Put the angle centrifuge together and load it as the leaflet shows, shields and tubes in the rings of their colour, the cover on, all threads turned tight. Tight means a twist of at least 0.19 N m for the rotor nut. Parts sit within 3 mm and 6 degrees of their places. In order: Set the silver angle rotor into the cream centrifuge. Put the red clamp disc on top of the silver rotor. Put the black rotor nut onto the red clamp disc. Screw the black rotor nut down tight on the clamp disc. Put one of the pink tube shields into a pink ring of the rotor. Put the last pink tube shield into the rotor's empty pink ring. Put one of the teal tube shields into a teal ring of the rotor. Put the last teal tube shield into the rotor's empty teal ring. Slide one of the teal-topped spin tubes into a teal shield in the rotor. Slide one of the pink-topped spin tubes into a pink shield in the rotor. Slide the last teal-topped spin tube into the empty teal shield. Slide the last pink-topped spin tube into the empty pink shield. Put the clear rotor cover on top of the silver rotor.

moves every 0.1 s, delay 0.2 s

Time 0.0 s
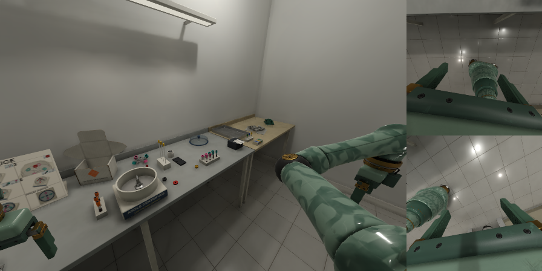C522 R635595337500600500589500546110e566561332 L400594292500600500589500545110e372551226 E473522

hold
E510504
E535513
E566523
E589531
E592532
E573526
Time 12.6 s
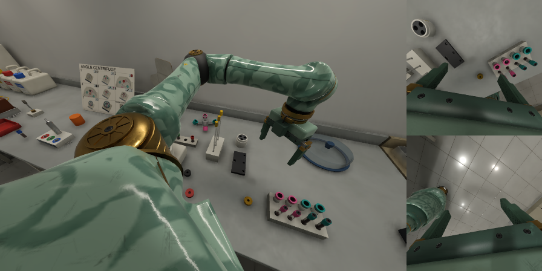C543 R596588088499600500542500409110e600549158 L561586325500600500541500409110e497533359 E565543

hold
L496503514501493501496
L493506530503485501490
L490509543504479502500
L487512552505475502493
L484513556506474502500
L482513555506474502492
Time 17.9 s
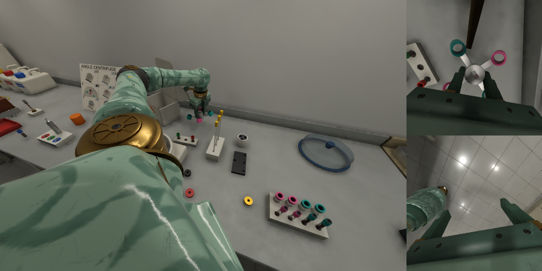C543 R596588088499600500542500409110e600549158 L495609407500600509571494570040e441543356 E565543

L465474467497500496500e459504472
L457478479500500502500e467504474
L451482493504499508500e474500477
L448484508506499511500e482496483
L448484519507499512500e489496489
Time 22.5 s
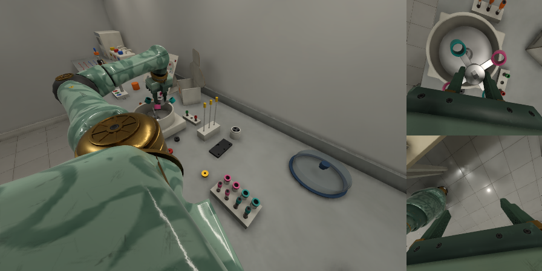C543 R596588088499600500542500409110e600549158 L447587408478595521570500571040e417542338 E565543

L489501502499521499500
L487502502499525499500e491516488
L486502502499527499500e492519488
L485501502500528500500e493519488
L485501502501528501500
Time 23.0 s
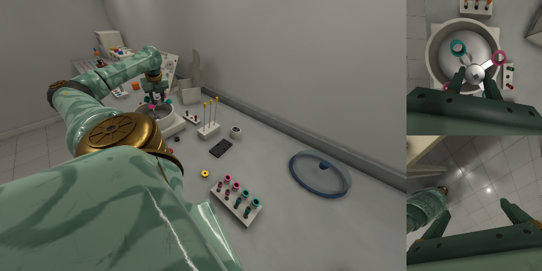C543 R596588088499600500542500409110e600549158 L441588409490596526593500538040e412549333 E565543

L487501502502526501500
L489501502502521500500
L492500501501515500500
L495500500501508501500
hold
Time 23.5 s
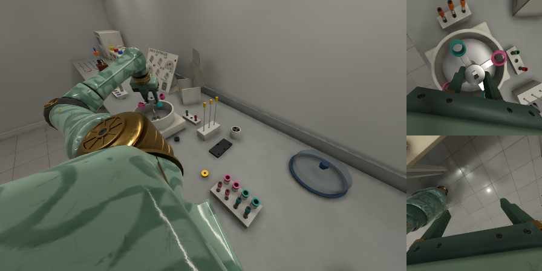C543 R596587088499600500542500409110e600548158 L435589410501595530600499498040e410555328 E565543

hold
hold
L500506499e501506499
L500513498500500499500e500510496
L500515498e500510496
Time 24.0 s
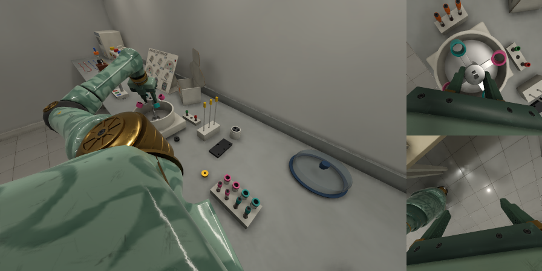C543 R596587088499600500542500409110e600549158 L435591410502595531600500494040e410556328 E565543

L499513499
L500512499
L500511500
L499513500
L499514499
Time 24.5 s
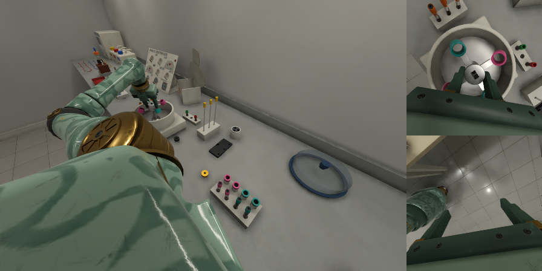C543 R596587088499600500542500409110e600548158 L435598410503595531600499493040e410560326 E565543

L500515499e502510498
L500515499
L500511500
L500506500
L500502499
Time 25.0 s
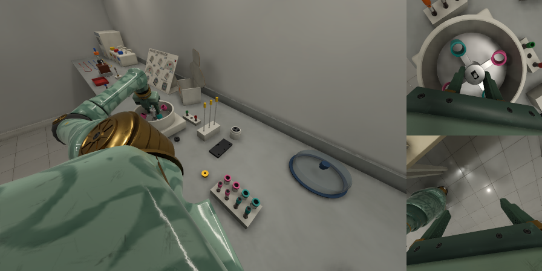C543 R596588088499600500542500409110e600549158 L435607410503595531600499494040e411564325 E565543

hold
L500499500
L500499500500501500500
hold
hold
L500499500500500500511
